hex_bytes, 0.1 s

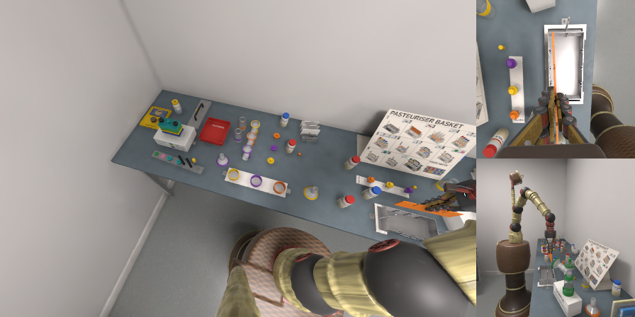R 756 702 157, 4 100 0, -26 1 -97, 2. Base. Camera 896, 0 88 47, 100 0 0

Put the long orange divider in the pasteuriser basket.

87A85E81E8037F880CFF6800800800
